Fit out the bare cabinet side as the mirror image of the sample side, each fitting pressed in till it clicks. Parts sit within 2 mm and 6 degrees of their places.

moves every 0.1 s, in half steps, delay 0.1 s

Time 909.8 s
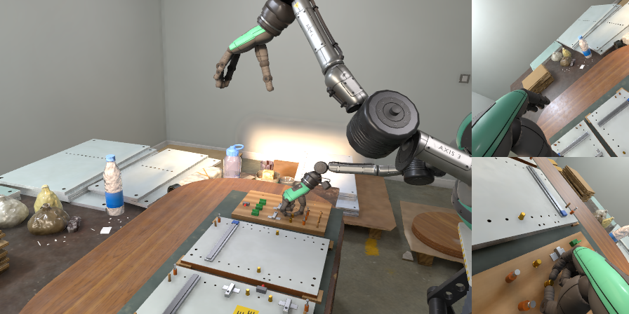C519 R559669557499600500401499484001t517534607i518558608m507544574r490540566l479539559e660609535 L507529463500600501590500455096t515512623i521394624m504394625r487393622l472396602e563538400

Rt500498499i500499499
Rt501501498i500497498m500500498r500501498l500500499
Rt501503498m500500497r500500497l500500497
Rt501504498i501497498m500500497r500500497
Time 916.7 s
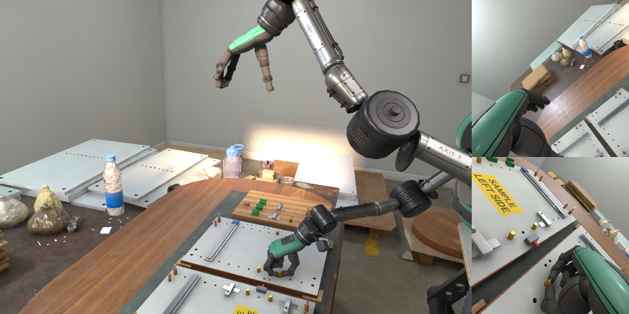C519 R535670468495600499400495502000t517535605i519555607m507544565r490542558l479541553e640622503 L507530463500600501590500455096t515512623i521394624m504394625r487393622l472396602e563538400

Rt500499499i500502499
Rt500498500i500503500
Rt500497500i500503500
Rt500496500i500504500
Rt500498500i499504500m500499503r500500502l500500502
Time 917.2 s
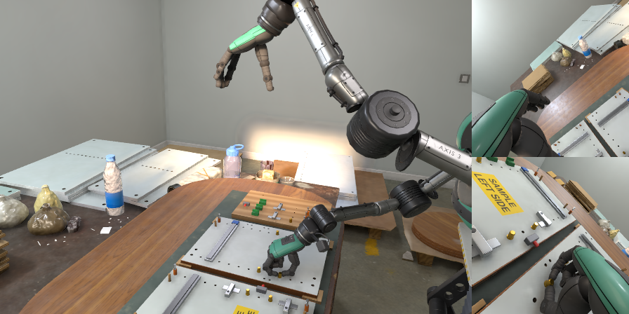C519 R535670468495600499400495502004t517532605i519559607m507544565r490542558l479541553e640622503 L507529463500600501590500455096t515512623i521394624m504394625r487393622l472396602e563538400

Rt500499501i499504501m500499506r500498503l500499504
Rt500499501m499500506r500497504
Rm499500505r500498504l500500503
R500496500t500499501m500500504r500500502l500500502
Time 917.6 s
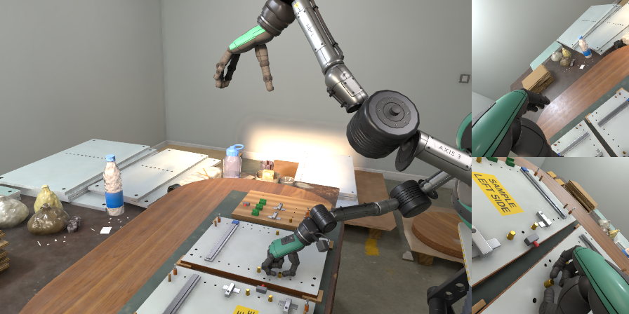C519 R535670468495600499400495502008t517530606i518563607m506544571r490539562l478540556e640622503 L507529463500600501590500455096t515512623i521394624m504394625r487393622l472396602e563538400

R500490500r500500502
R500482502r500500502l500500501
R500472502r500500502
R501454506l501500501
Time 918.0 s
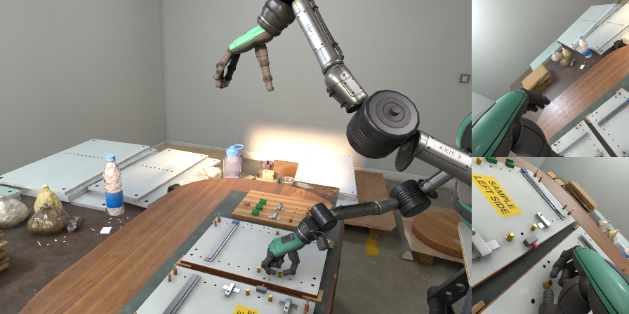C519 R535668468495600499400495502009t517530606i518564608m507543574r490539565l478540558e640622504 L507529463500600501590500455096t515512623i521394624m504394625r487393622l472396602e563538400

R503440514500498500500r500501501
R509440545500496500500
R518454576500494498500l500499501
R526470601500494496500
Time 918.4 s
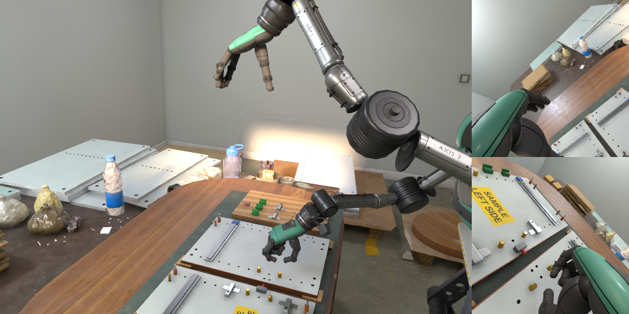C519 R536658472494600499400494500009t517530606i518564608m507543574r490540566l479540559e640620507 L507529463500600501590500455096t515512623i521394624m504394625r487393622l472396602e563538400

R527478605500494498500
R527484607500494498500
R525488607500494498500e538476560
R525492607500494498500
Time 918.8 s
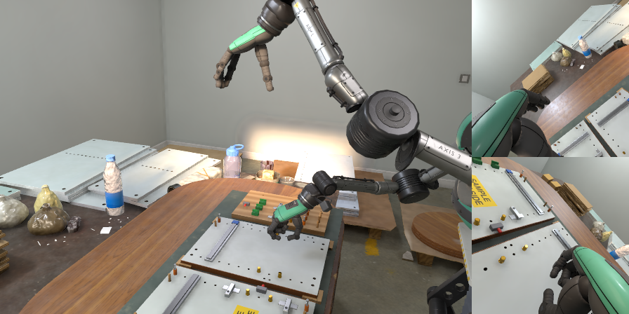C519 R542653495496600500400496496009t517530606i518564608m507543574r490540566l479539560e649616523 L507529463500600501590500455096t515512623i521394624m504394625r487393622l472396602e563538400

R527496607500494498500
R527502607500494498500
R527508607500494498500
R527512605500494498500
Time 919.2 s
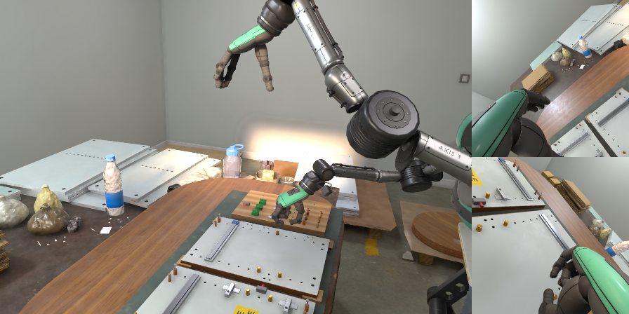C519 R547652517497600500400497491009t517530606i518564608m507543574r490540566l479539560e656612531 L507529463500600501590500455096t515512623i521394624m504394625r487393622l472396602e563538400

R527516605500494498500
R527520603500494498500
R524524599500494498500
R520534579500494498500
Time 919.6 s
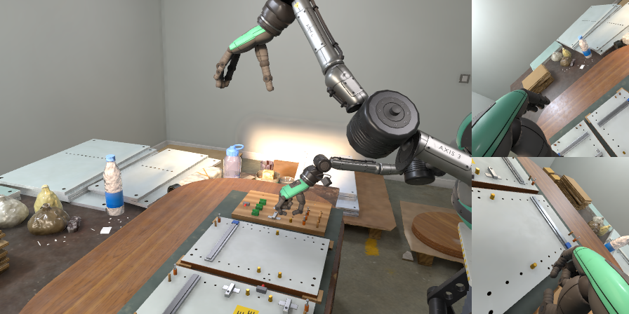C519 R553656538498600500401498487009t517530606i518564608m507543574r490540566l479539560e661608536 L507529463500600501590500455096t515512623i521394624m504394625r487393622l472396602e563538400

R514542558500496498500
R509540529
R503530508
R500516498
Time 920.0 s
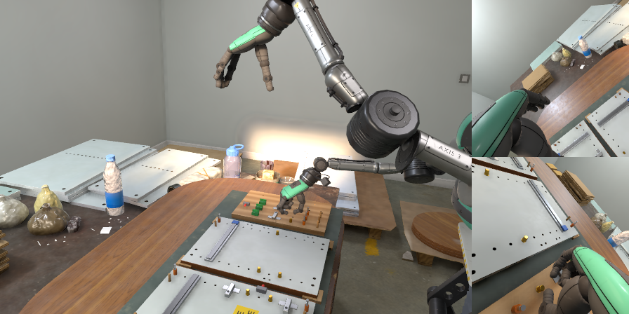C519 R555663548499600499401499484009t517530606i518564608m507543574r490540566l479539560e660609535 L507529463500600501590500455096t515512623i521394624m504394625r487393622l472396602e563538400

R500506498
hold
hold
R502506498500498500500
R502512498
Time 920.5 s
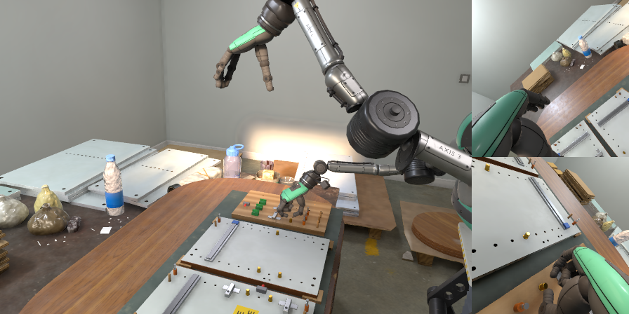C519 R555665548499600500401499485009t517530606i518564608m507543574r490540566l479539560e660609535 L507529463500600501590500455096t515512623i521394624m504394625r487393622l472396602e563538400

R502516498
R500516500502500500500
R500514500
R500510500
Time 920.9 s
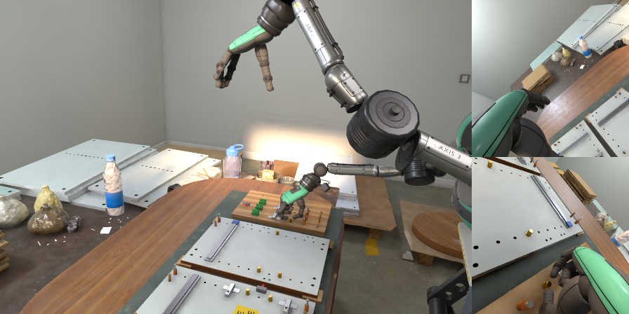C519 R555668548499600500401499484009t517530606i518564608m507543574r490540566l479539560e660610534 L507529463500600501590500455096t515512623i521394624m504394625r487393622l472396602e563538400

hold
hold
Rt501503500i500498500
Rt500505500i500495500
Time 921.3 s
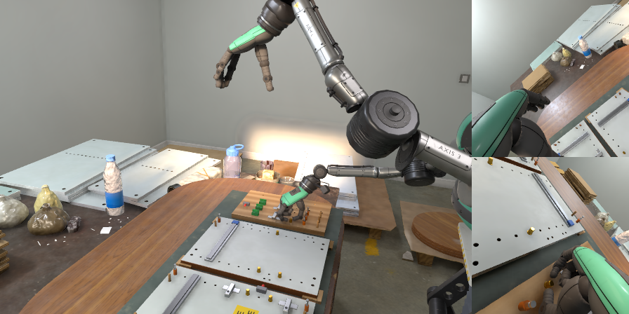C519 R555669548499600501401499484009t517530606i518564608m507543574r490540566l479539560e659610534 L507529463500600501590500455096t515512623i521394624m504394625r487393622l472396602e563538400

hold
Rt500503500i500495500
Ri500495500
Rt500502500i500495500
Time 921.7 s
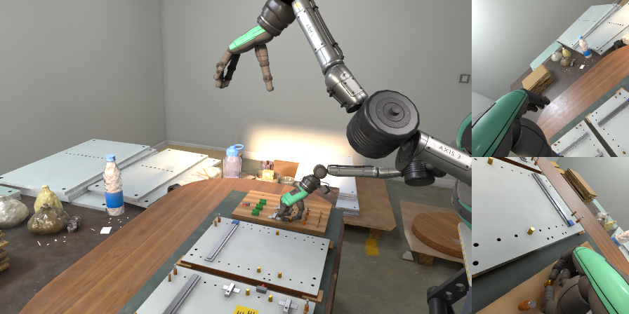C519 R555669548499600501401499484001t517535607i518558608m507543574r490540566l479539560e659610534 L507529463500600501590500455096t515512623i521394624m504394625r487393622l472396602e563538400

Rt500498499i500499499
Rt500501498i500498498m500500498r500500498l500500498
Rt501502498m500500497r500500497l501500497
Rt501504499i501497499m500500497r500500497
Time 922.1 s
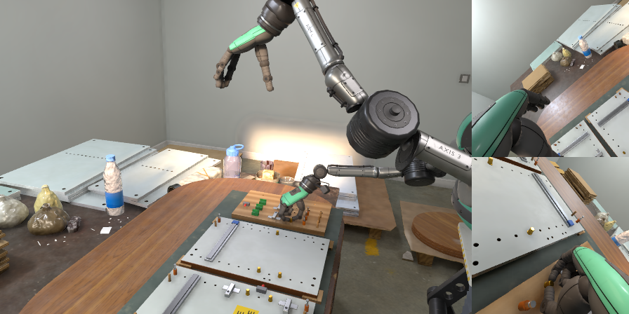C519 R555669548499600501401499484001t518534606i519556607m507543572r490540564l479539558e659610534 L507529463500600501590500455096t515512623i521394624m504394625r487393622l472396602e563538400

Rm500500497r500500497l501501497
Rm500500497r500500497
Rt500504499i500496499m500500497r500500497l500500498
Rm500500497r500500497l500500498
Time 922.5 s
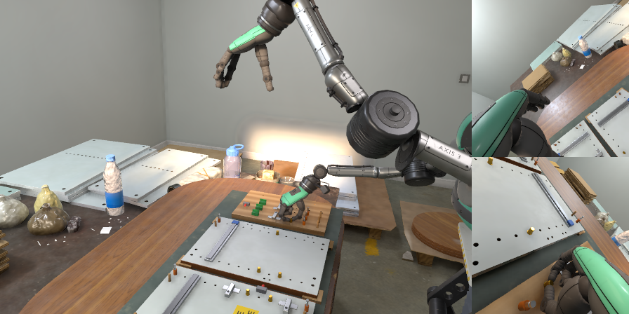C519 R555669548499600501401499484000t518535606i519556608m507543569r490540561l479540555e659610534 L507529463500600501590500455096t515512623i521394624m504394625r487393622l472396602e563538400

R500494500m500500497r500501498l500500498
R500484500
R500468500i501496498m500501498r500501499l500501499
R500448500
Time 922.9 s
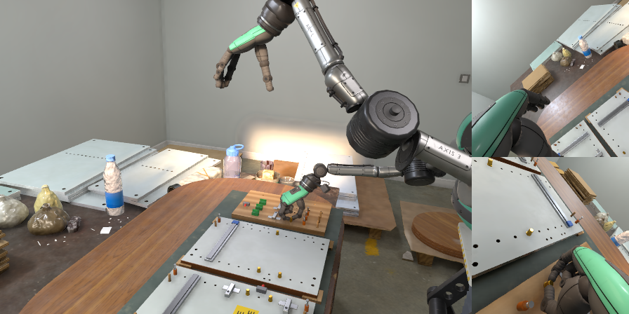C519 R555666548499600501401499484000t518535606i519556608m507544566r490541559l479540553e660610535 L507530463500600501590500455096t515512623i521394624m504394625r487393622l472396602e563538400

R499436486500508502500r499501499l500501499
R500434460498518504500
R501448430498526504500
R501468410499530506500
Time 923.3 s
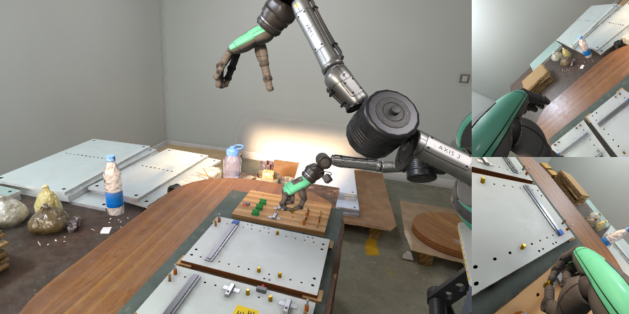C519 R555655543497600500400497491000t518535606i519556608m507544565r490542558l478541552e663608537 L507530463500600501590500455096t515512623i521394624m504394625r487393622l472396602e563538400

R500496401499530506500
R500522401499530506500
R500540424498526504500
R501552454500518502500
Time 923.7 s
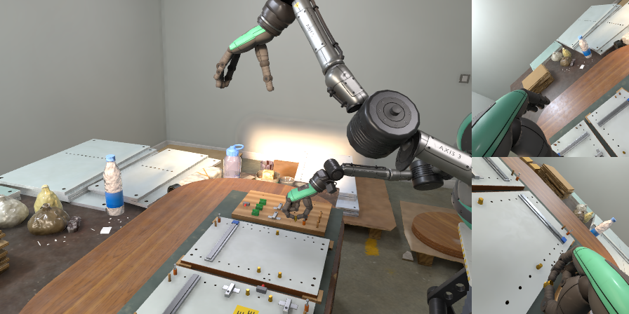C519 R556655524494600501401494512000t518535606i519556608m507544565r490542558l478541552e666613533 L507529463500600501590500455096t515512623i521394624m504394625r487393622l472396602e563538400

R502552482500510500500
R501542494500504500500
R500524500
hold
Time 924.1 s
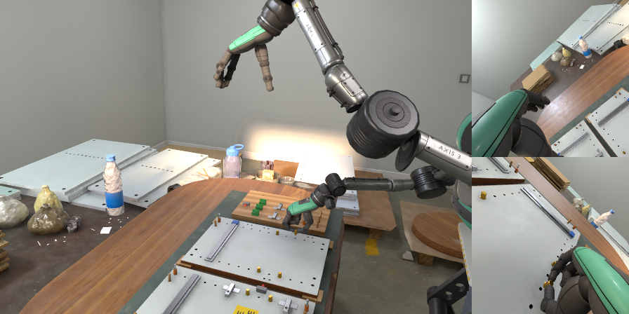C519 R555665520493600501402493519000t518535606i519556608m507544565r490542558l478541552e666619528 L507529463500600501590500455096t515512623i521394624m504394625r487393622l472396602e563538400

hold
hold
R500502500
R500504500
R500506500
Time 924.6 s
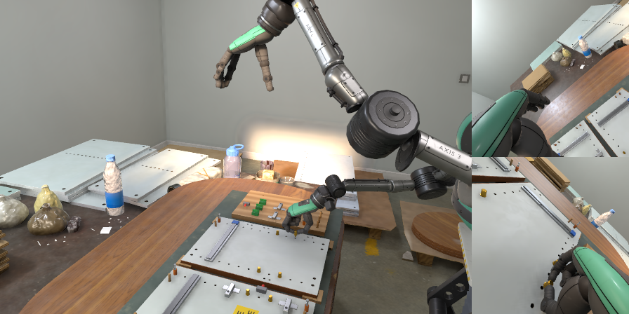C519 R555666520493600501402493519000t518535606i519556608m507544565r490542558l478541552e667619527 L507529463500600501590500455096t515512623i521394624m504394625r487393622l472396602e563538400

R500506500
R500506498
R500506498
hold
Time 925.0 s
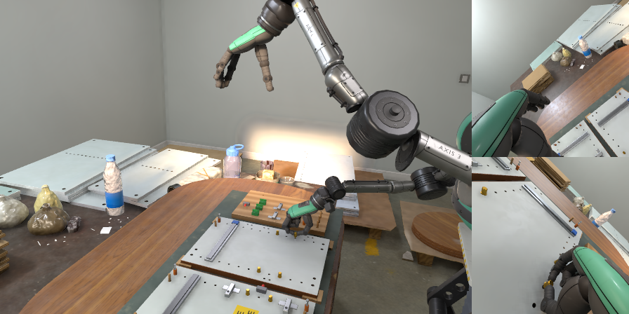C519 R555667520493600501402493519000t518535606i519556608m507544565r490542558l478541552e666619527 L507529463500600501590500455096t515512623i521394624m504394625r487393622l472396602e563538400

hold
hold
R502508500
R502516500
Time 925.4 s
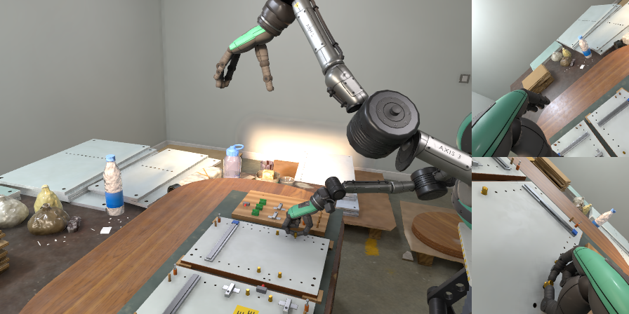C519 R555667520493600501402493519000t518535606i519556608m507544565r490542558l478541552e667619527 L507529463500600501590500455096t515512623i521394624m504394625r487393622l472396602e563538400

R504520500
R504520500
R504524502
R506530501
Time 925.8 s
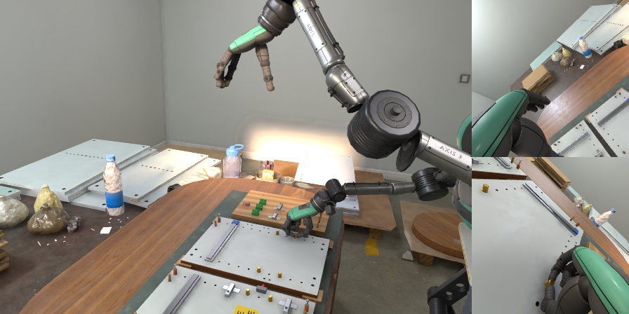C519 R556669520492600501402492519000t517535605i519556607m507544565r490542558l478541552e667620527 L507529463500600501590500455096t515512623i521394624m504394625r487393622l472396602e563538400

R506532501
R508530501t501502501i500496499r500501499
R508530501t501503500
hold
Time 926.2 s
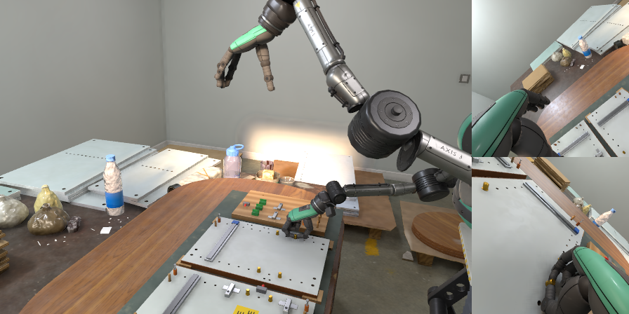C519 R556670520491600501402491519000t517536604i519556606m507544565r490542557l478541552e667620526 L508529463500600501590501455096t515512623i521394624m504394625r487393622l472396602e563538400

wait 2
R504520500
R502510500
R500504502
R500500502t501502500i501496500
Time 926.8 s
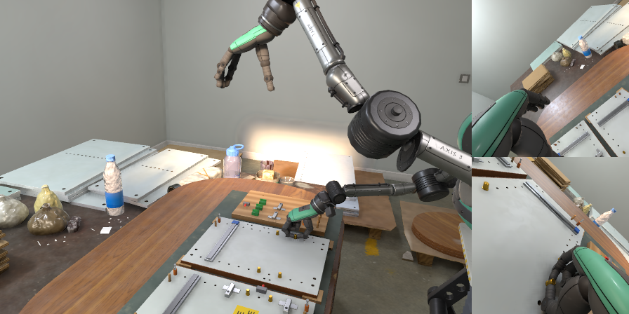C519 R556670520493600501402493519000t517536604i519556606m507544565r490542557l478541552e667620526 L507529463500600501590500456096t515512623i521394624m504394625r487393622l472396602e563538400

R500500502t500501500i500499500
Rt500500499i500501499
Rt500499499i500502499
R500500500t500498500i500503499
